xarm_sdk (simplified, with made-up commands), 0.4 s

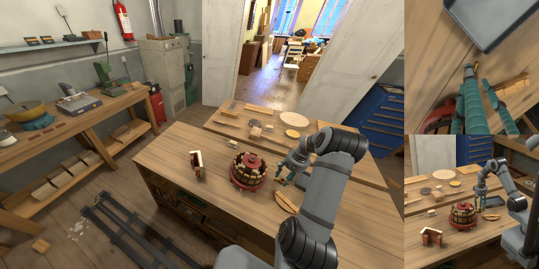R 621 -6 38, 0 0 -100, -22 -98 0, 56. Base. Camera 15 209 761, 66 36 -66, 48 -88 0
arm.set_servo_cartesian([620.7, -5.5, 37.8, -179.7, -0.2, -12.4])
arm.set_gripper_position(374)
base.move(0.0, 0.0, 0.0)

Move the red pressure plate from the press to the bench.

arm.set_servo_cartesian([619.6, -5.1, 130.0, -179.8, -0.3, -4.9])
